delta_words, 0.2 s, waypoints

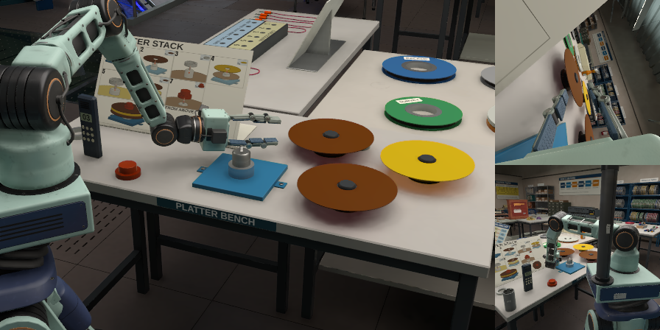R 65 697 1580, 97 11 23, 11 -99 3, 48. Base. Camera 768, 0 45 89, 100 -1 0

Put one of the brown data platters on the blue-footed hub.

R right 7 down 2 away 1
